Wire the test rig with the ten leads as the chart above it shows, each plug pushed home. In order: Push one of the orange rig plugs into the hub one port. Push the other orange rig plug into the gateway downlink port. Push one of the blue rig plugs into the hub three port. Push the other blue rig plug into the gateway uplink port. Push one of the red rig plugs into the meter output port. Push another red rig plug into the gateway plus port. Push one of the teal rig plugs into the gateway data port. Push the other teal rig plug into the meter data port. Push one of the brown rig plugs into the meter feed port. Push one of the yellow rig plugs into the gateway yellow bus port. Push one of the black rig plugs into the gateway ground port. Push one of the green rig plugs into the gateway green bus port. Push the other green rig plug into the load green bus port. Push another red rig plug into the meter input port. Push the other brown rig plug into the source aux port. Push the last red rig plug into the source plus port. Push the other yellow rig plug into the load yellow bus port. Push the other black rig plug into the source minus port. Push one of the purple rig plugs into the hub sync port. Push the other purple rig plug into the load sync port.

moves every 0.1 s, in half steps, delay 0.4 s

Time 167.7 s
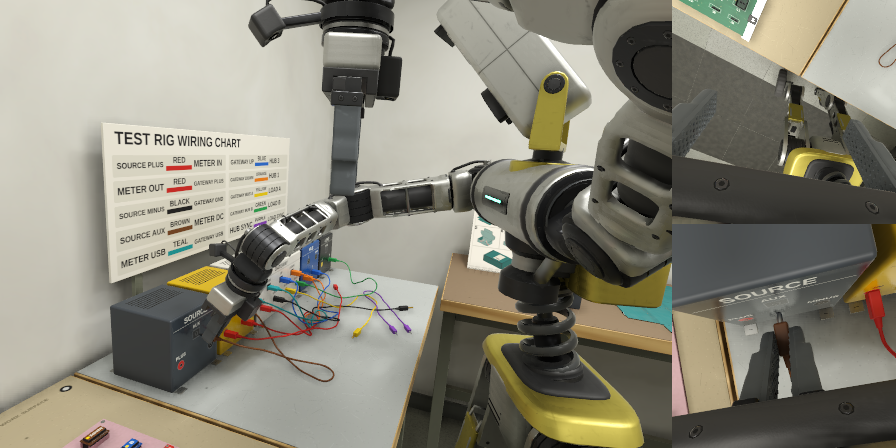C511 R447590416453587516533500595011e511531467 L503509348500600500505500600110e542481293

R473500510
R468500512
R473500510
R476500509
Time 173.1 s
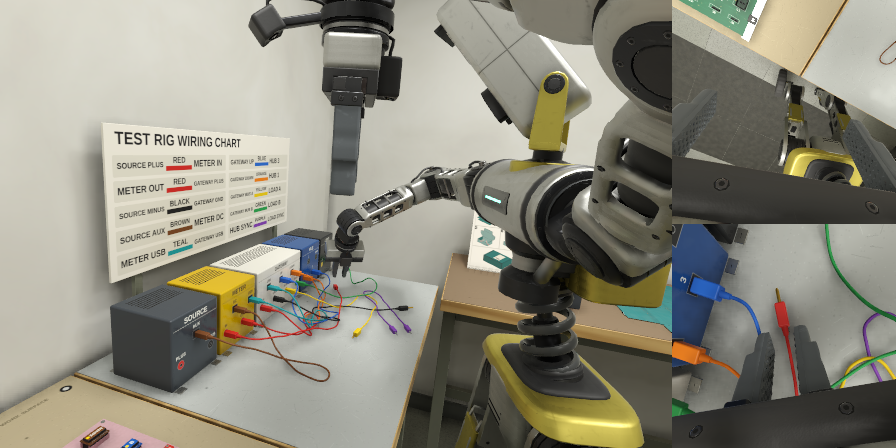C511 R507599538491586549598500518019e574522534 L503509348500600500505500600110e542481293

R495520511
R497512507
hold
R501502503
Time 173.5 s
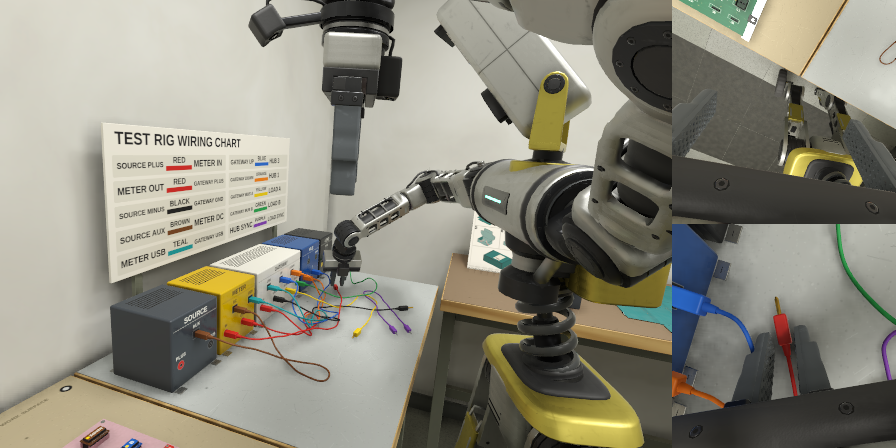C511 R506607542491586549598500518019e571524533 L503509348500600500505500600110e542481293

hold
hold
R500500500500500500481
hold
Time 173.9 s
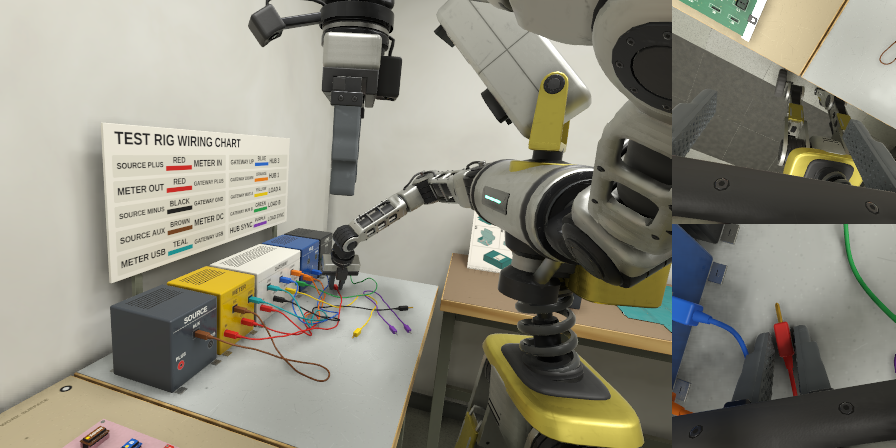C511 R505611544491586549598500518019e569524533 L503509348500600500505500600110e542481293

hold
hold
R500488500
R500464500
R500436500
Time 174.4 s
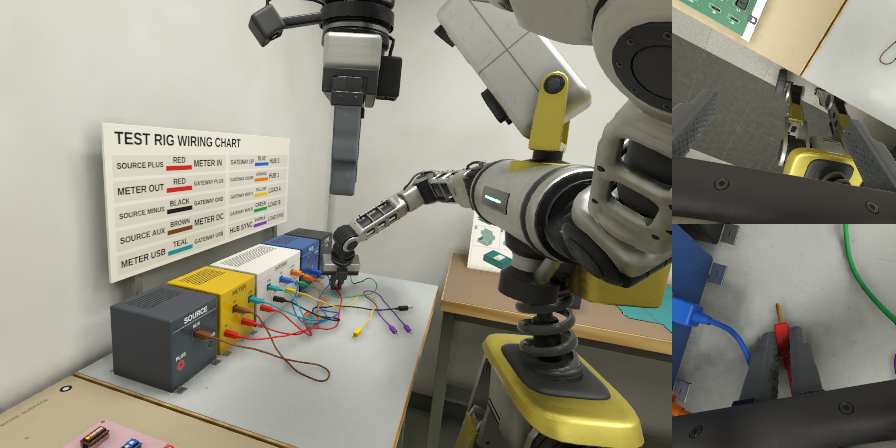C511 R505611544491586549598500518011e569524533 L503509348500600500505500600110e542481293

R500416500
R495412487500498500500
R490424460
R483448432501492498500
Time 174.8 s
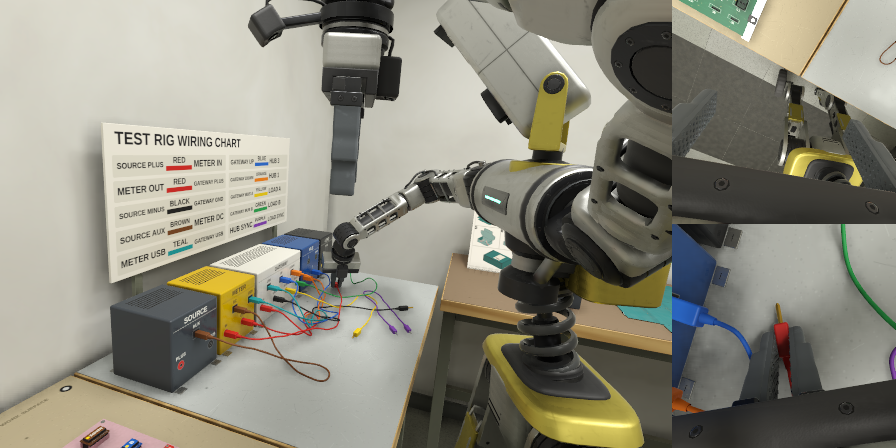C511 R505607544491586549598500518011e571523533 L503509348500600500505500600110e542481293

R475478411501482498500
R471498401500478500500
R473504397500476500500e446510488
R472502394500476500500e442508486
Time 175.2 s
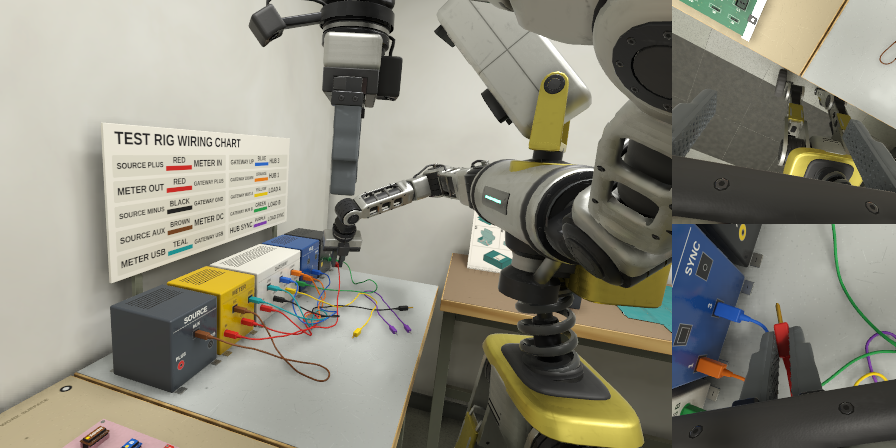C511 R504589540490586549598501519011e575519534 L504509348500600500505500600110e542481293

R472500394500476500500e438510482
R472502394498476499500
R472502394498476499500
R474502395500476500500
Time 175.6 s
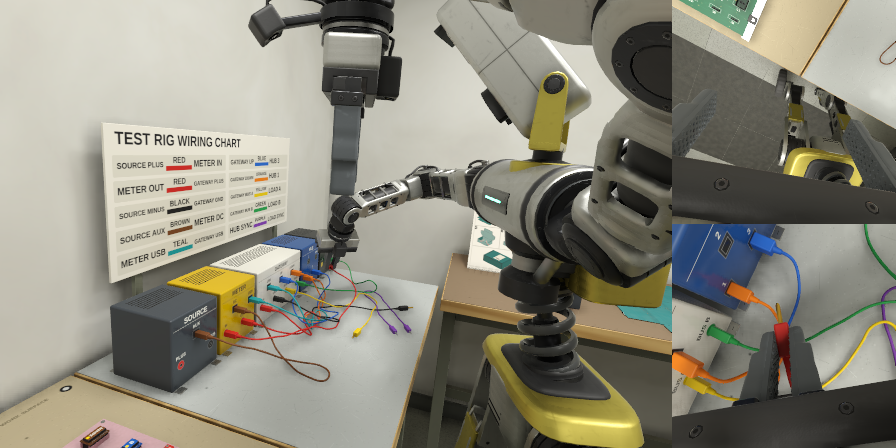C511 R498587517482586547593500536011e563522531 L503509348500600500505500600110e542481293

R472502394499476502500
R472502394499476502500e428510451
R473502397500476500500
R471500396500474500500
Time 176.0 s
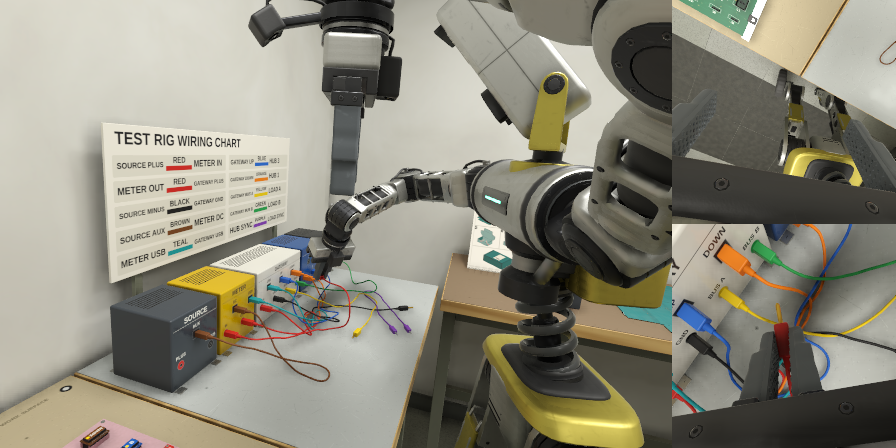C511 R493587496475587544587500550011e551524527 L503509348500600500505500600110e542481293

R472502394498474499500
R475502393498476499500e441508433
R474500395500476500500e443502427
R472500394500476500500
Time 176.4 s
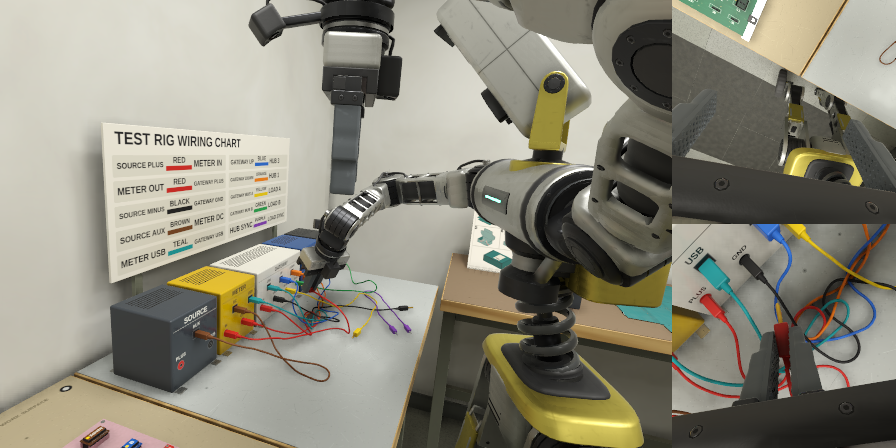C511 R487587473467586538576500565011e536527516 L503509348500600500505500600110e542481293

R474502395500476500500
R475502393499476502500
R475500393499474502500e467502419
R475500393498474499500e472496418
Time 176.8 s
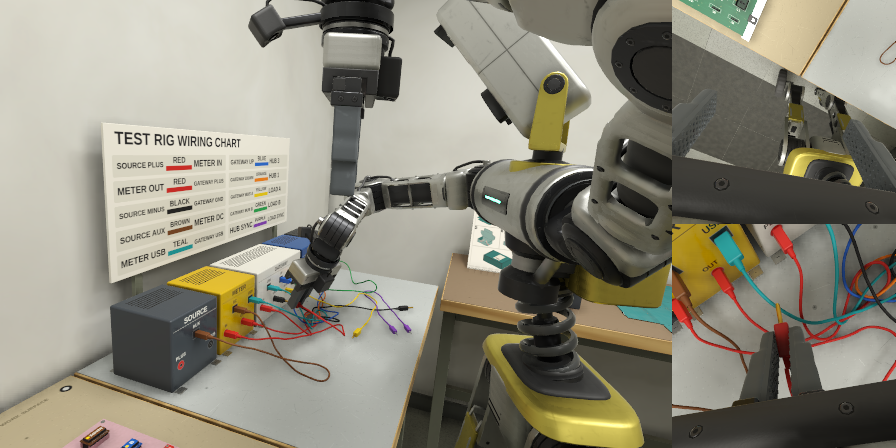C511 R481587450461587532563500578011e523530501 L503509348500600500505500600110e542481293

R472500394498476499500e478498419
R465506400499480502500e483500417
R455512408499486502500
R437524435500492500500
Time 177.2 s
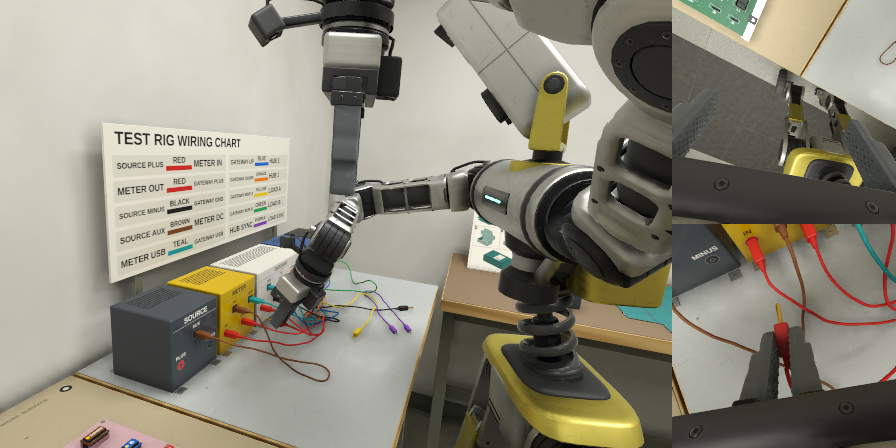C511 R475588427456586524547500588011e514531484 L503509348500600500505500600110e542481293

R421538474
R418546506
R429542520
R444532520
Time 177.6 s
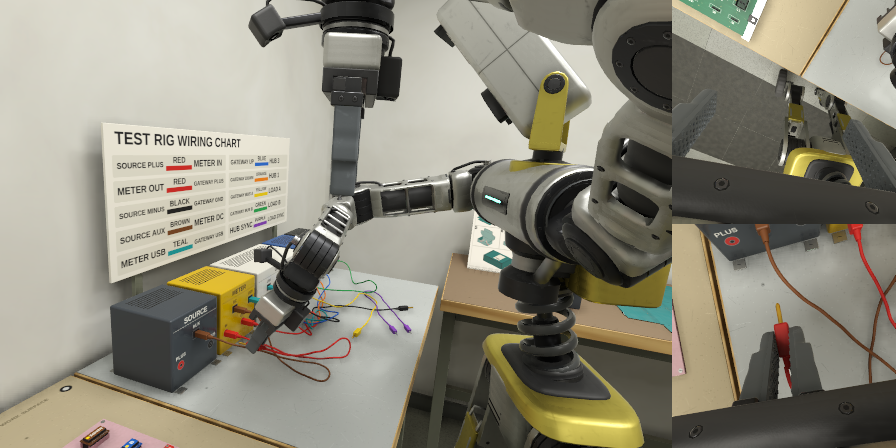C511 R468589405453587517534500594011e511531465 L503509348500600500505500600110e542481293

R461522517
R477512511
R490506507
hold
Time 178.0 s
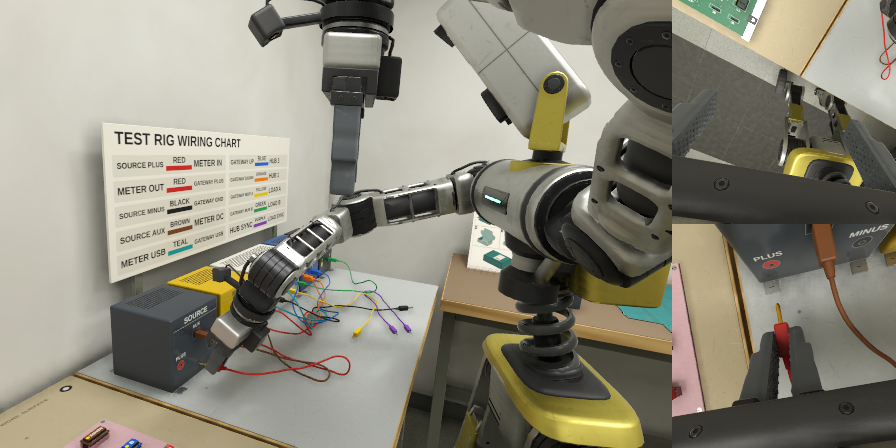C511 R452598402453587517532499595011e511535455 L503509348500600500505500600110e542481293

hold
hold
R497500501503500508500
R496500500505500513500
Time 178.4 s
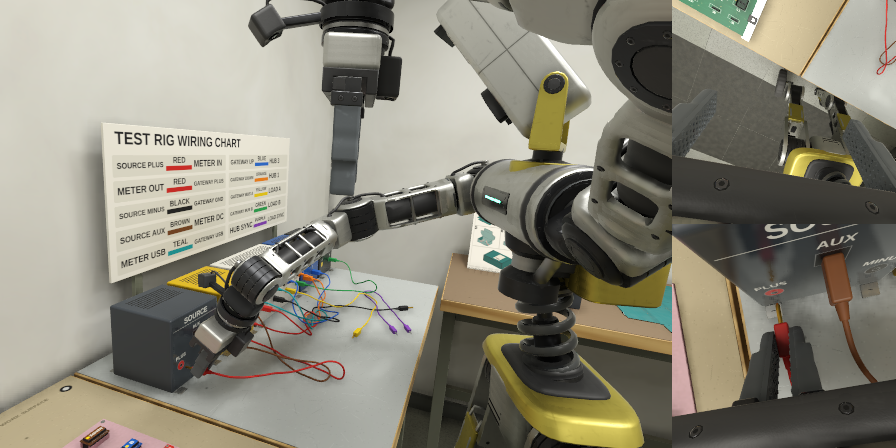C511 R446601405453587516532500595011e512537453 L503509348500600500505500600110e542481293

R495500502502500510500
R492500503
R487500505
R485500504
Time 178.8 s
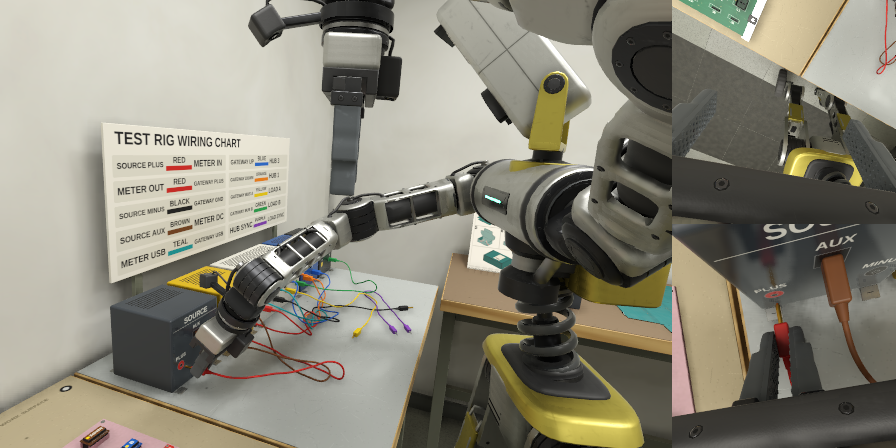C511 R445601405449585517532500595011e512537454 L503509348500600500505500600110e542481293

R477500507e499492488
R471500511
R467500513
R467500513
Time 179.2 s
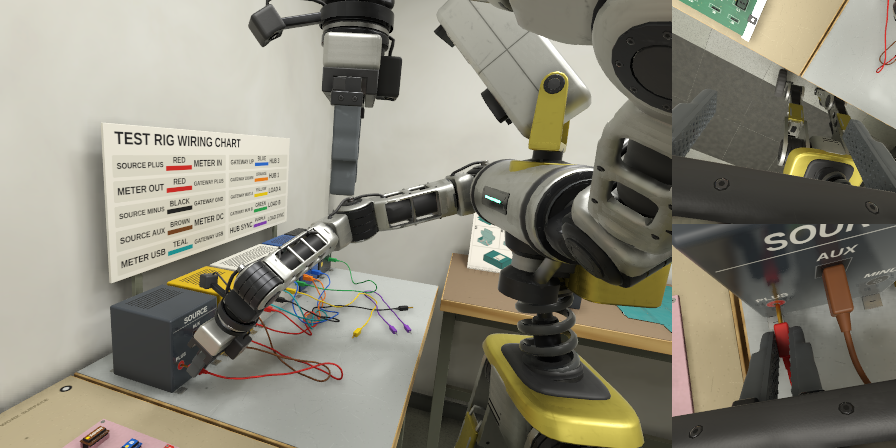C511 R443601406447583518532500595011e512537454 L503509348500600500505500600110e542481293

R473500511
hold
R489500506
R499500502
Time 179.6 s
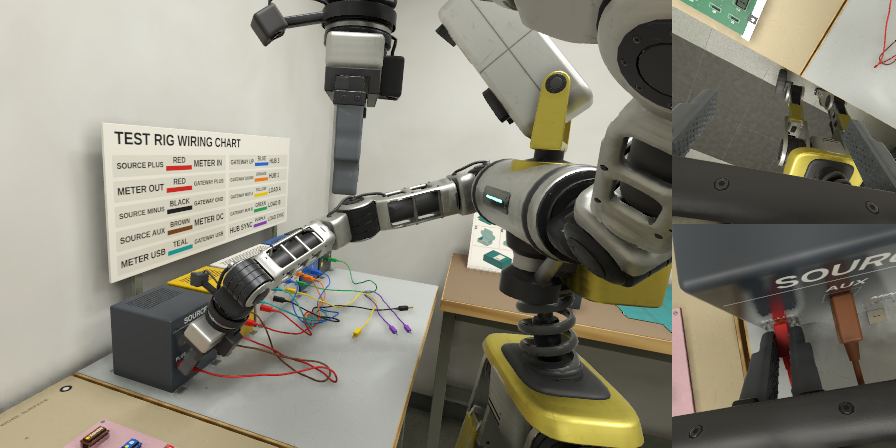C511 R439601407448584518532500595011e512537451 L504509348500600500505500600110e542481293

R502500501
hold
hold
hold
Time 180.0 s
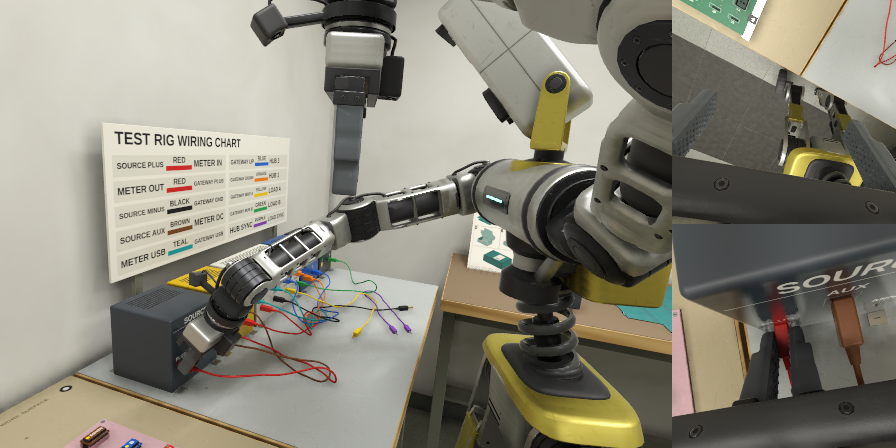C511 R439601407448583518532500595011e512537451 L503509348500600500505500600110e542481293

R502498501500500500510
R502498501500500500505
hold
hold
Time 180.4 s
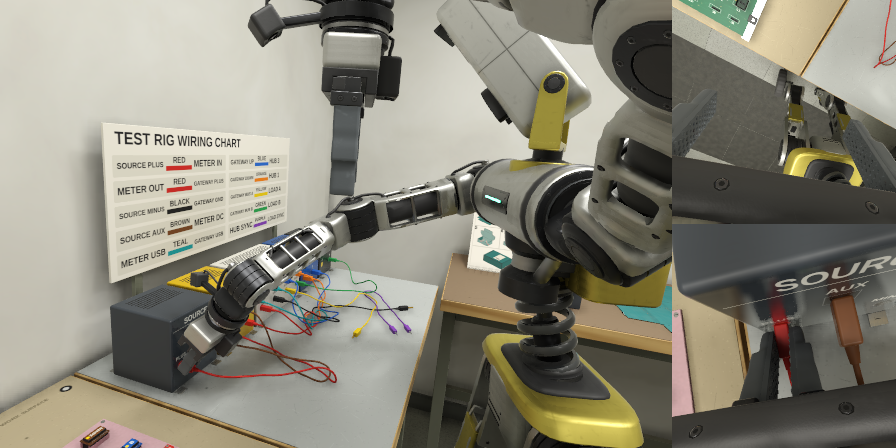C511 R439601407447583518532501595011e512537452 L503509348500600500505500600110e542481293

R501498498
R506478496
R513454495
R521430497
R530420501e487452533
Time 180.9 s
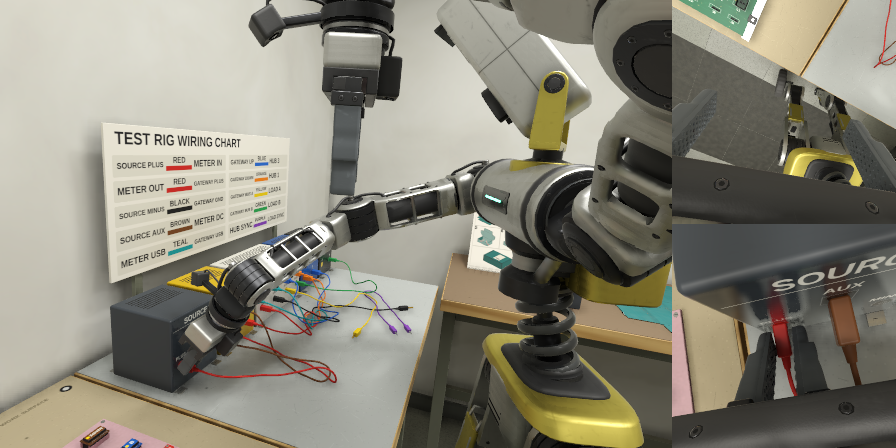C511 R439601407447583518532501595016e512537452 L503509348500600500505500600110e542481293

R548436525501492498500e492460569
R566462553501480498500e504476610
R576484573501468498500e519486635
R581498582501458498500e535488642
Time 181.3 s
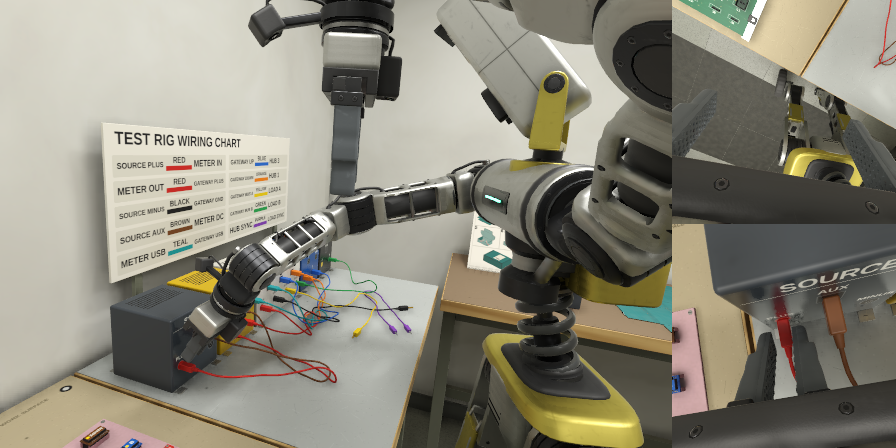C511 R442592406447583517532501595016e511533456 L503509348500600500505500600110e542481293

R585506584500454496500
R585508582500454496500
R585508582502454496500
R587508583502452496500
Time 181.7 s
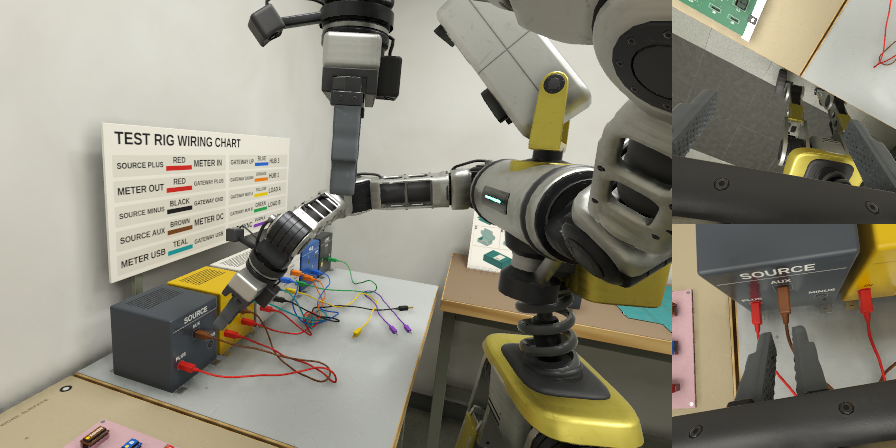C511 R455582416445583510519500598016e511526477 L503509348500600500505500600110e542481293

R587506583502452496500e608478608
R587506583501452498500e624476598
R587506583501452498500e637478584
R587506583502454496500
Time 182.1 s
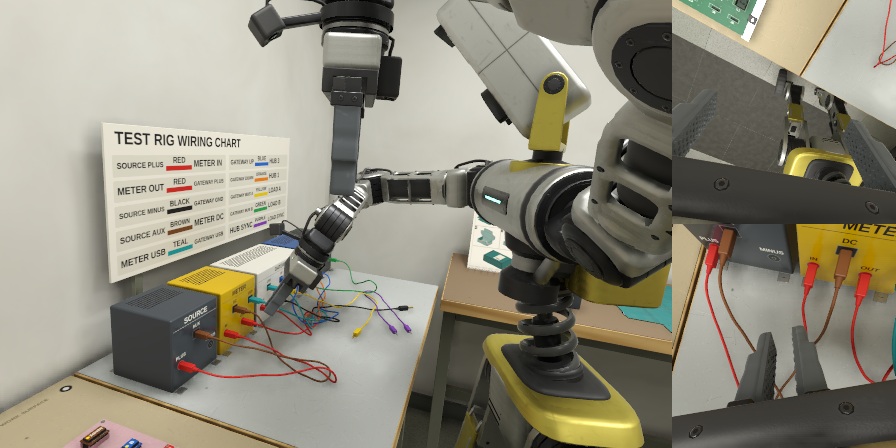C511 R473582434446584492484500599016e525524506 L503509348500600500505500600110e542481293

R585504582502454496500
R583504578501454498500
R581508577501456498500
R580514575504458497500
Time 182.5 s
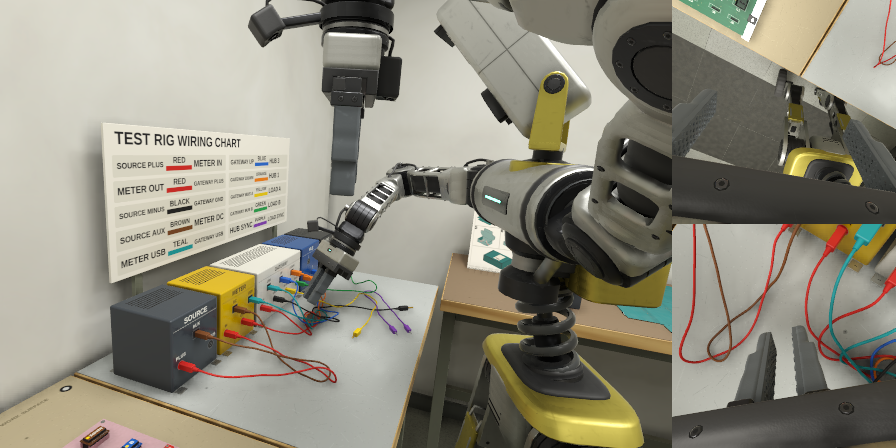C511 R492583452454585474450499587016e552520527 L503509348500600500505500600110e542481293

R570524559503462499500
R556534541503468499500
R536536521503476499500
R521532507501482498500
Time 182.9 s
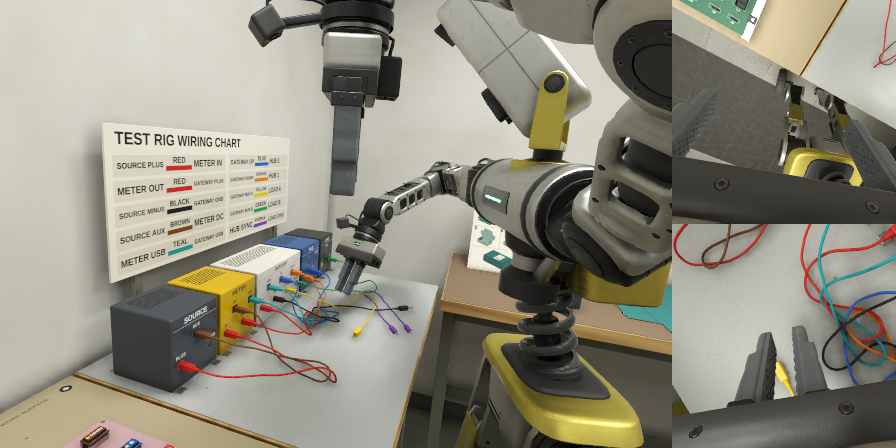C511 R511584469466586461425500566016e583517534 L503509348500600500505500600110e542481293

R508520502500490500500
R502508501
hold
hold
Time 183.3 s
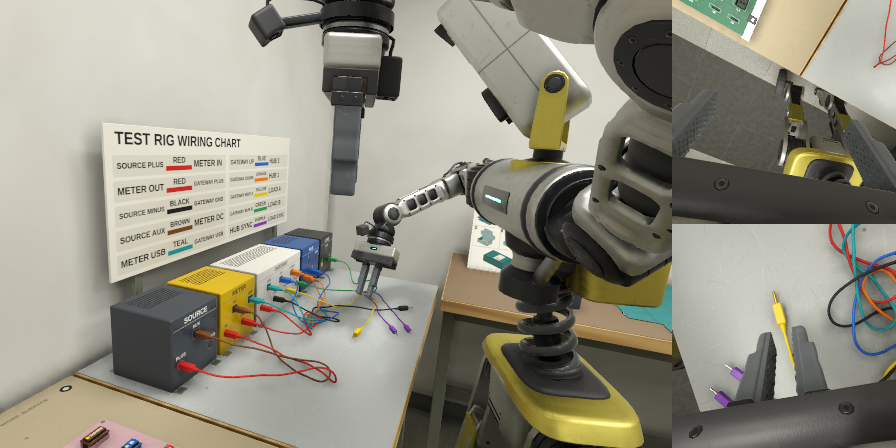C511 R523590478476586455411499547016e596516533 L503509348500600500505500600110e542481293

R494520489501500498503
R490540478
R487552472
R485554471
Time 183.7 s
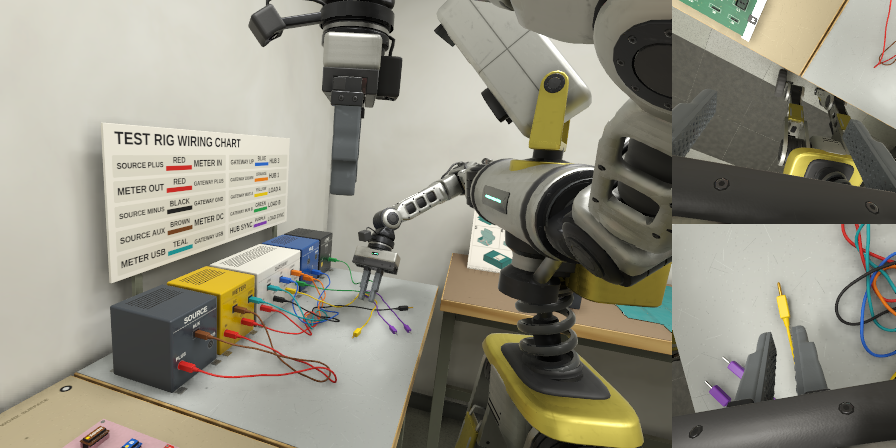C511 R524593479478586454410499543016e595516533 L503509348500600500505500600110e542481293

R489550473500498500500
R491540481
R493528486
R495518491
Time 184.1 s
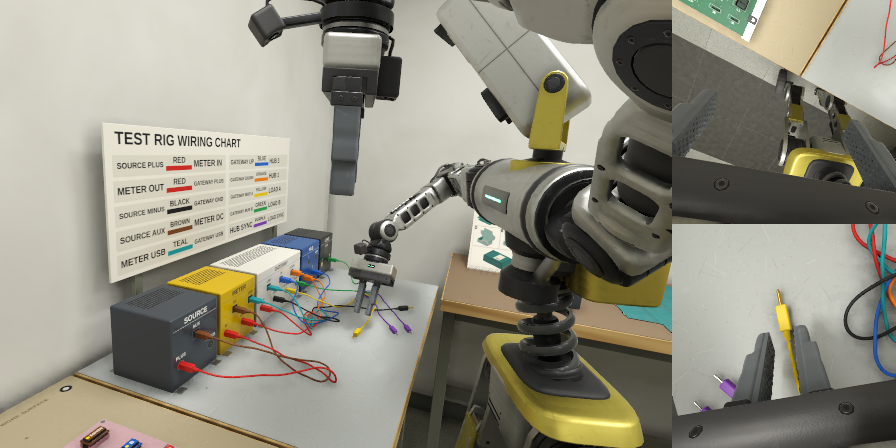C511 R522602474479587455409500542019e586518534 L503509348500600500505500600110e542481293

R497508496
hold
hold
R500500500500500500481
